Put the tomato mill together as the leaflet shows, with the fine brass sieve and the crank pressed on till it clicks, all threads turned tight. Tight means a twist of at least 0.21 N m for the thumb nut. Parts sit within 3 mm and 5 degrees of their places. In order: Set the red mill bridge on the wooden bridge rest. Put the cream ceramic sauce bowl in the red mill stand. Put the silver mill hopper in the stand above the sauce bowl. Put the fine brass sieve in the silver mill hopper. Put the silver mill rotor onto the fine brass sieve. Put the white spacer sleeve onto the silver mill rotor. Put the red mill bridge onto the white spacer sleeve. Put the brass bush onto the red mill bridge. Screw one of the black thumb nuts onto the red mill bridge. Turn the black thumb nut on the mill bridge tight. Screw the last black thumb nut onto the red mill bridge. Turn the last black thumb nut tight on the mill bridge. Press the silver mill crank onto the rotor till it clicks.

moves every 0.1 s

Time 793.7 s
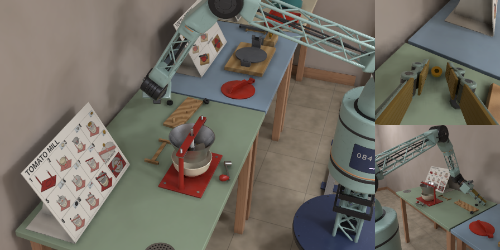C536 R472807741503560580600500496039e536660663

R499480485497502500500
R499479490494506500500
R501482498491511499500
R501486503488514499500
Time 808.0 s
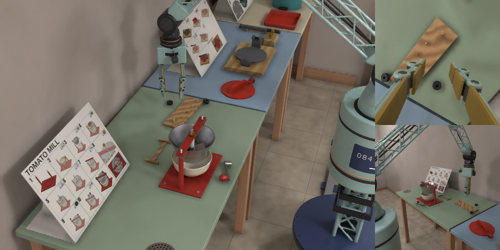C536 R486786707501600499400501492056e564619683

R491522543501483502500
R492521541501483501500
R492516532502486501500
R495511522502491502500
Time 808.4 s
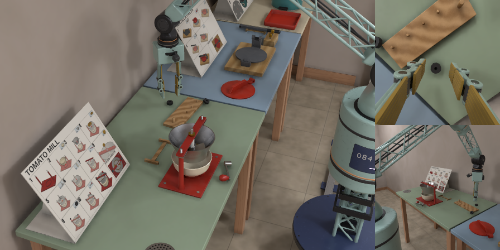C536 R483795726502600499406501465056e561629694

R497505511502495502500
hold
hold
hold
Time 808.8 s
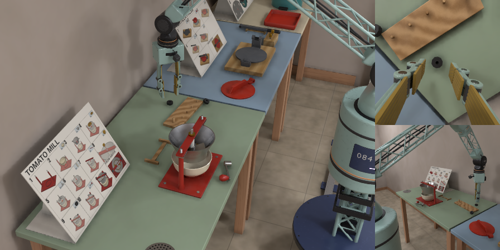C536 R482796729500600500408500461056e560630695

R501509499
R501518499
R500523500
R500520500
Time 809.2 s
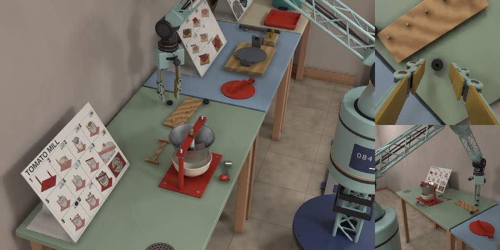C536 R482802729500600500408500461056e558634696

R500516500
R500512500
R500506500
hold
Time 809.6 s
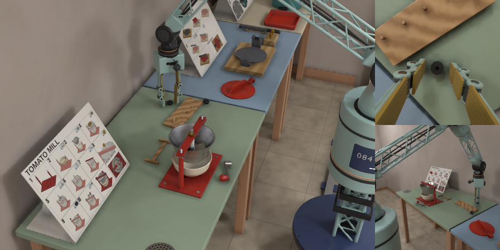C536 R482808729500600500408500461056e557637697

hold
hold
R500500500500500500461
hold
hold
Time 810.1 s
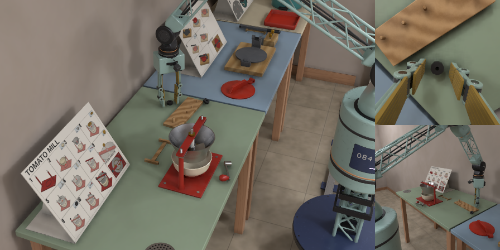C536 R482808729500600500408500461053e557637697

hold
hold
hold
hold
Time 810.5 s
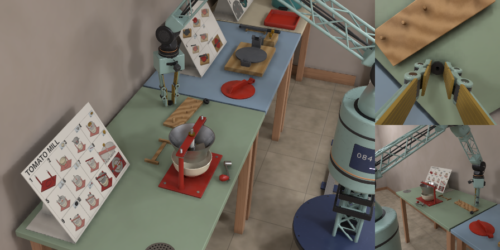C536 R482808729500600500408500461029e557637697

hold
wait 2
R500491500
R500480498500498500500
R502469489500494500500
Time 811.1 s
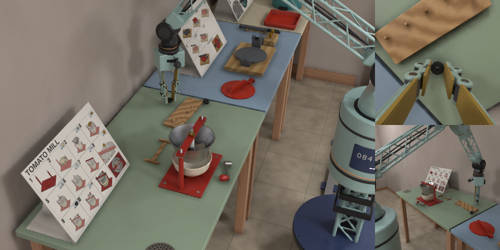C536 R482802728499600500409499459029e558634696

R503466478500490499500
R504469464500489499500
R504474454499489499500
R505478448499488499500
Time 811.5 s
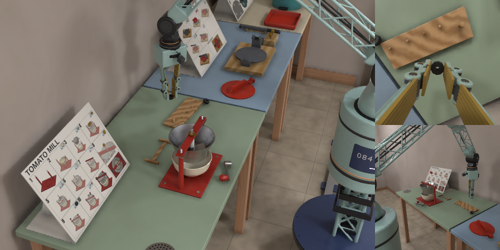C536 R484790712499600501416499445029e563622686

R505479447499488499500
R506479447499488498500
R505480448499488498500
R505480449499488499500
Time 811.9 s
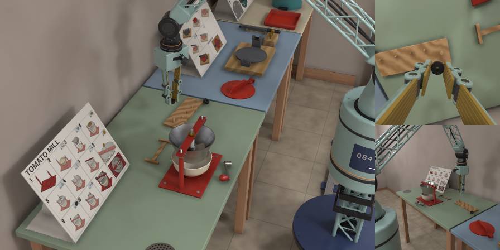C536 R486781690499600502427500431029e566613672

R506479449499488499500
R506479448498488499500
R506479447498488498500
R505480448498489499500
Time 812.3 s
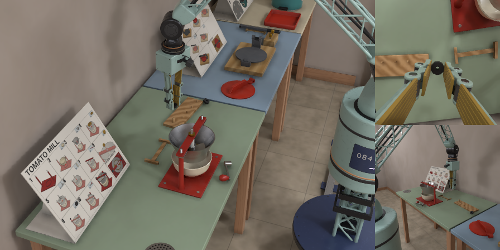C536 R488774671499600501439500421028e571605658

R505479448499489499500
R505480448499488499500
R505480448499488499500
R505481447499488499500
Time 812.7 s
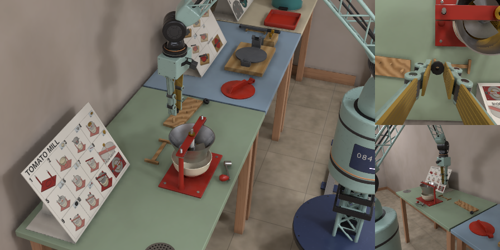C536 R490765650499600502453501412029e576598645

R505480447498488499500
R505482447498488499500
R506483447498488499500
R505484446499488500500
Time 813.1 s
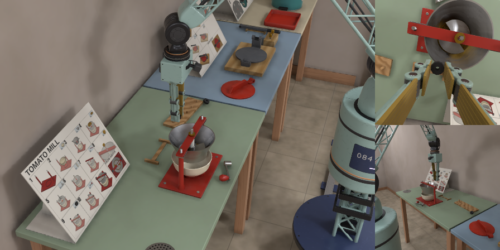C536 R492757627499600501469501405029e581594633

R505486446499488499500
R505486446499488499500
R505487446498488499500
R506488447498489500500
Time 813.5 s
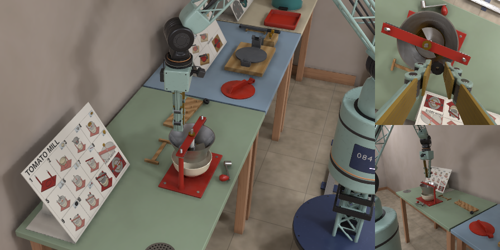C536 R494751605500600501486501401029e585592621

R505491450499490500500
R504493460499492500500
R502496473499494499500
R502498487498497499500
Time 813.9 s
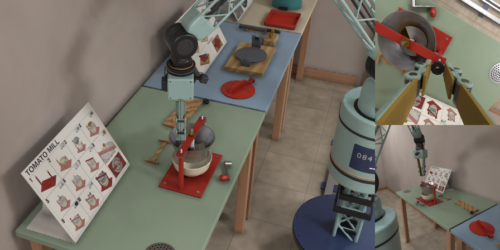C536 R496748587500600502499502400029e587592612

R500499496
hold
hold
hold
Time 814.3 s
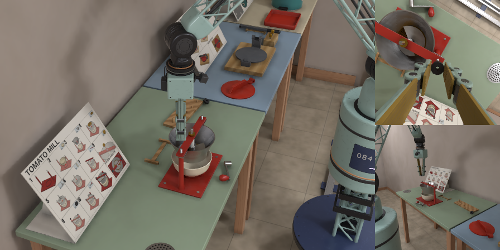C536 R496747587500600500499500400029e587592613

hold
R500510500
R500519500
R499524500
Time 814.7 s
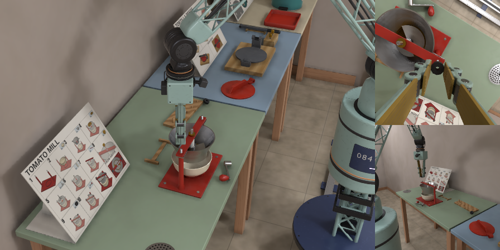C536 R496753587500600500499500400029e585594612

R500520500
R500516500
R500512500
R500508500
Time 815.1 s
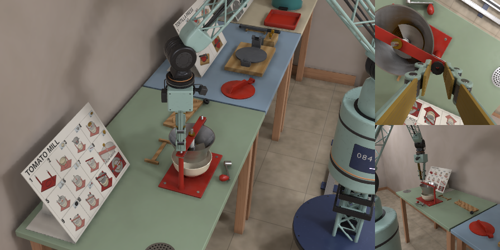C536 R496759587500600500499500400029e582597611

R500506500
R500506500
R500506501
R500507500
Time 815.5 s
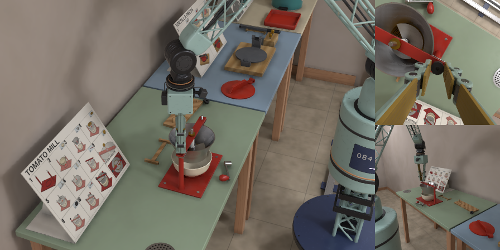C536 R496761587500600500499500400029e581598611

R500507500
hold
hold
R500502500500517501500
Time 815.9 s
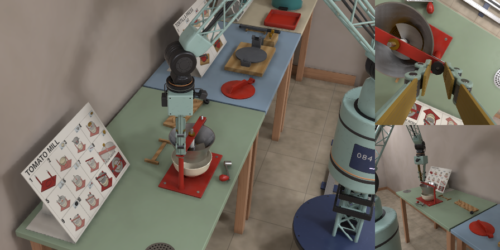C536 R496763587500600500497500400028e580599611

R500502500500533501500
R500502500500541500500
R500502500499541500500
R500502500499541500500
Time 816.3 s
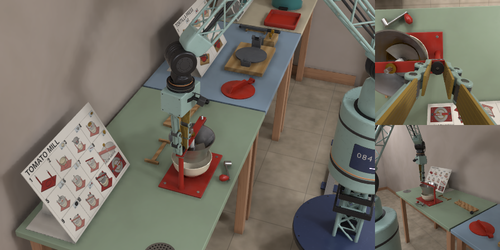C536 R496763587499600500442500418029e580598611

R500502500500541500500
R500502500500541500500
R500502500500541501500
R500502500499542500500
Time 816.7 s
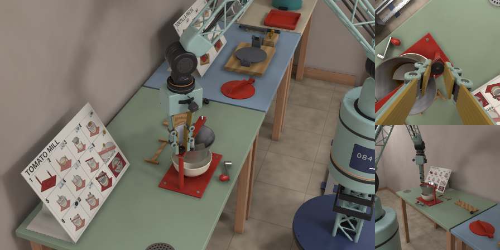C536 R496763587499600501409500459028e580598610

R499502500499542500500
R499502500499541501500
R500502500500541501500
R499502500500541500500
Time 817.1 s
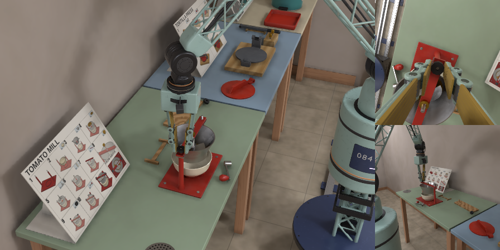C536 R496763587500600500403500525028e580598611

R499502500500541500500
R499502500500541501500
R499502500500541501500
R499502500500542501500
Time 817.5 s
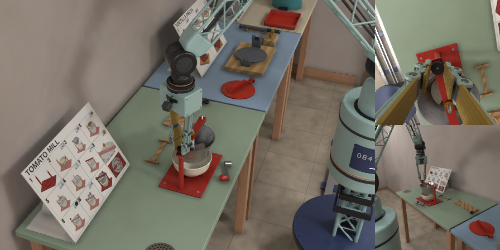C536 R496763587500600501429500571028e580599610

R499502500500542501500
R499502500500541501500
R499502500500541501500
R499502500500541501500
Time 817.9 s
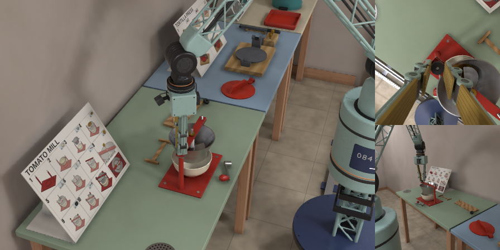C536 R496763587500600500490499599028e580599610

R499502500500541501500
R499502500500541500500
R499502500500541500500
R499502500500541501500
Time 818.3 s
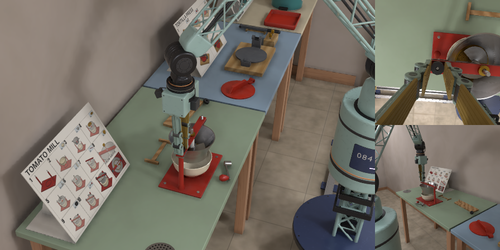C536 R496763587500600501541499591028e580599610

R499502500500542501500
R499502501499541501500
R499502501499541500500
R499502501500541501500
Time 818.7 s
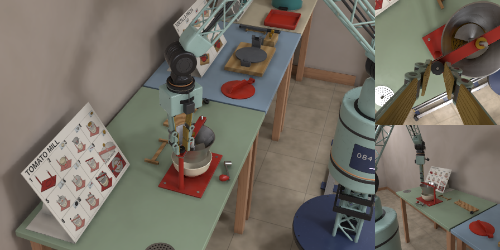C536 R496763587500600500589500545028e580599610

R499502500500542501500
R499502500500541501500
R499502501499541500500
R499502501499541501500
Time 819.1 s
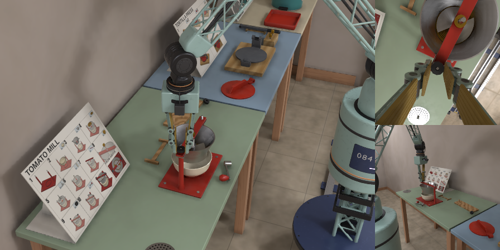C536 R496763587500600500599500486028e580599610

R499502501499541501500
R499502501500541501500
R499502501500541500500
R500502501500542500500
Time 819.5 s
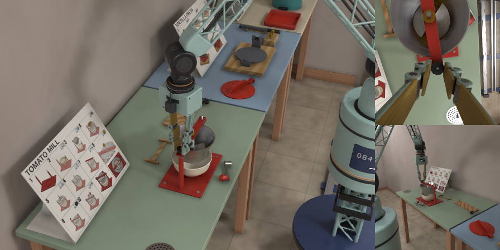C536 R496763587500600500574500433028e580599611

R500502501500536501500
R500502500500521501500
R500502500500507500500
hold
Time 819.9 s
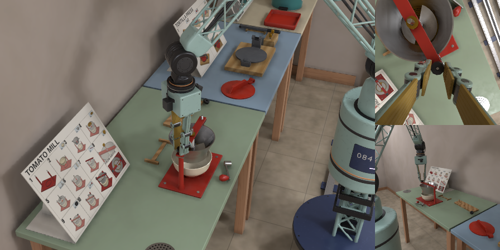C536 R496763587499600500554500416028e580598611

hold
R500502501500500500510
R500502501501500500509
hold
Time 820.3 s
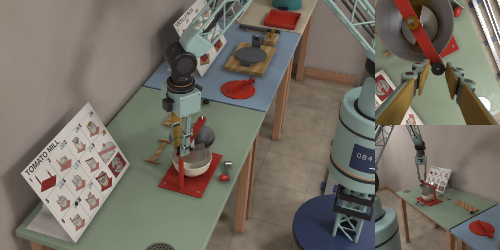C536 R496764587499600501554501416038e580599611

R500500499500500500500
R500499500500495500500
R500499500500480500500
R500500500500466500500
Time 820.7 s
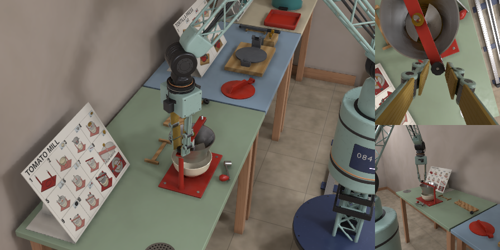C536 R496763587499600500563501423038e580599610

R500500500500459500500
R500500500500459500500
R500500500500459500500
R500500500500459499500
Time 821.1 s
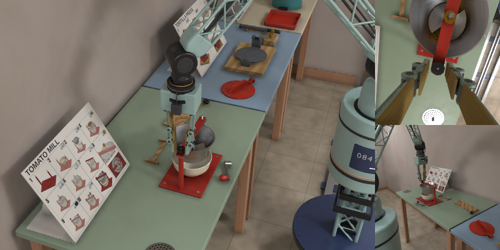C536 R496763587499600500596501472038e580599611

R500500500501459499500
R500500500501460500500
R500500500500459500500
R499500500500459500500
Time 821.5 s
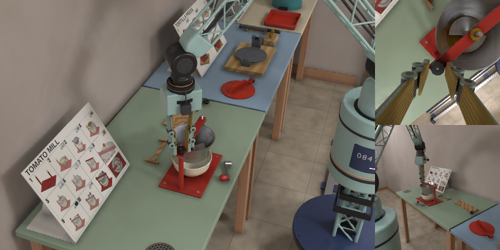C536 R496763587500600500592500539038e580599610

R499500500500460500500
R500499500500460500500
R500500501500459500500
R500500500500459500500
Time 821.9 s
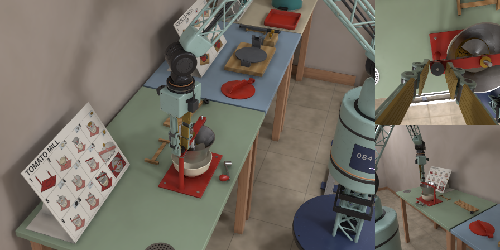C536 R496763587499600500553500584038e580599611

R500500500500459500500
R501500500501459500500
R501500500501460500500
R500500499500460499500
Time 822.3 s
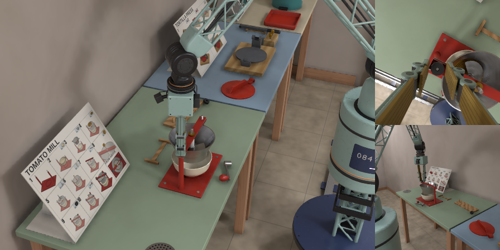C536 R496763587499600500504500600038e580599610

R500500500500459499500
R500500501500459500500
R500500500500460500500
R499500500500460500500
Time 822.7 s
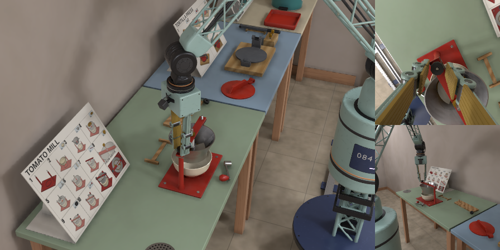C536 R496763587500600500446500584038e580599611

R500501500500459500500
R500500500500459500500
R500499500501459500500
R500500500501459500500
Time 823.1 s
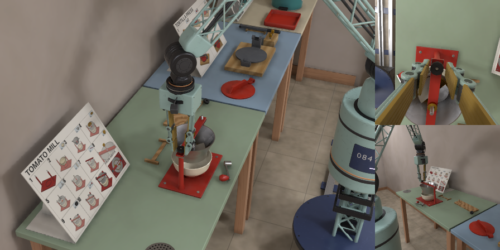C536 R496763587500600500408500539038e580599611

R500500500500460500500
R500500500500459500500
R500500500500459500500
R500499500500460500500
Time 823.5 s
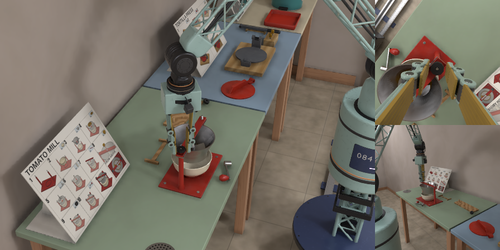C536 R496763587499600500402500479038e580599610

R500500500500460500500
R500500500500459500500
R500500500500459500500
R500500500500460500500
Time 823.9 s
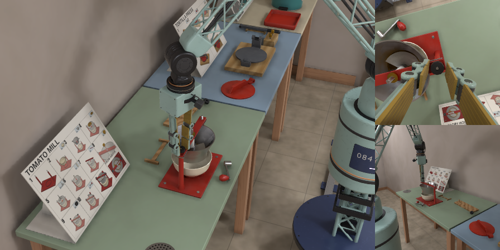C536 R496763587499600500437500422038e580599611

R500500500501460500500
R500500500501459500500
R500500500500459500500
R500500500500467500500
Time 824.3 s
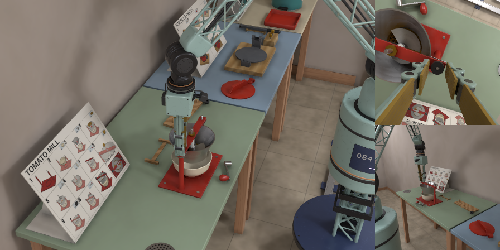C536 R496763587499600500491500400038e580599610

R500500500500483500500
hold
hold
R500500500500500500479
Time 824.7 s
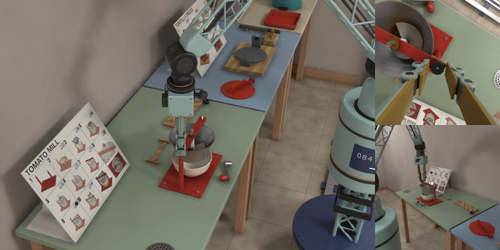C536 R496763587499600500500500400038e580599610

hold
hold
hold
hold
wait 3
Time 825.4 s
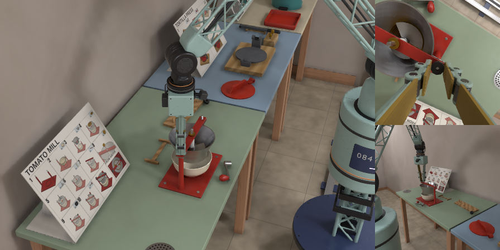C536 R496763587499600500500500400028e580599610

R500500500500517500500
R500500500500534500500
R500500500500541500500
R500500500500541500500
